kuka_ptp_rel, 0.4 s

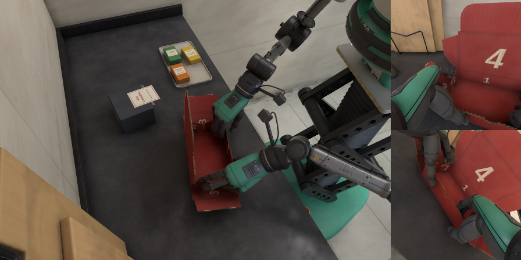R joints 27 12 -48 105 8 -75 27, 454 45 29, 1 0 -100, 90 43 1, 24, tips 15 29 124, 24 69 126, 6 65 126, -10 40 66, -22 39 60. L joints 10 48 -31 118 1 -51 99, 509 186 47, 39 -45 -80, -84 -54 -10, 96, tips 11 11 122, 24 -106 124, 6 -106 126, -10 -40 66, -22 -39 60. Torso joints 248. Base. Camera 632 571 743, -9 -61 -79, -99 15 0

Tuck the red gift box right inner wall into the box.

R: PTP_REL {A1 4.47, A2 2.07, A3 1.36, A4 5.24, A5 5.08, A6 -6.68, A7 0.43}
R: GRIP(18.7)
R: SET_index({index_x -0.5, index_y -2.9, index_z -1.0})
L: PTP_REL {A1 0.03, A2 -0.13, A3 -0.09, A4 -0.05, A5 -0.13, A6 -0.08, A7 -0.02}
L: GRIP(88.1)
L: SET_thumb({thumb_x 1.8, thumb_y -0.2, thumb_z 0.2})
